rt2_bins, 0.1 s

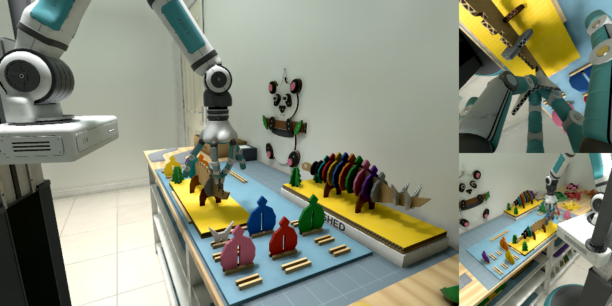R 489 5 159, 0 -1 -100, 29 -96 1, 2, tips 0 -9 146, 90 -29 145, 5 7 147, -6 7 146, -89 -29 145. Base. Camera 434 -670 371, 12 97 -22, 99 -13 -1

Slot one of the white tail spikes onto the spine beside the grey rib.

0 128 128 128 128 128 128 242 128 128 128 128 128 128 128 128 128 128 128 128 128 128 128 128 128 128
